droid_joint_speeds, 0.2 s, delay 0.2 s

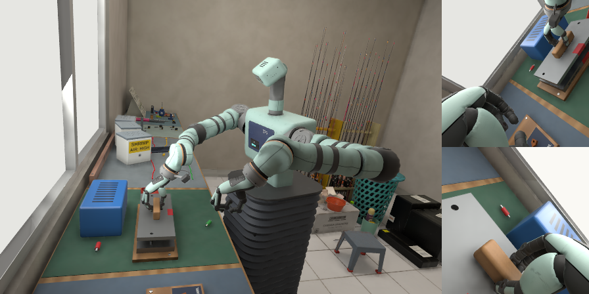R joints 89 2 -62 50 73 -101 104, 588 108 88, -14 0 -99, 98 -17 -13, 16, tips 17 25 105, 20 54 105, 6 53 103. L joints 34 99 -19 105 119 -64 14, 490 399 217, 0 0 -100, -90 43 0, 5, tips 14 -26 90, 15 -52 92, 5 -37 62. Torso joints 219. Base. Camera 819 903 569, -48 -83 -29, -88 46 12

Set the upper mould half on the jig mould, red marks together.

[-0.05, 0.00, -0.02, 0.01, -0.05, 0.05, -0.01, 0.99, 0.000, 0.000, 0.000, 0.000, 0.000, 0.000, 0.000, 0.000, 0.000, 0.00, 0.00, 0.00, 0.00, 0.00, 0.00, 0.00, 0.93, 0.000, 0.000, 0.000, 0.000, 0.000, 0.000, 0.000, 0.000, 0.000, 0.000, 0.000, 0.000, 0.00]
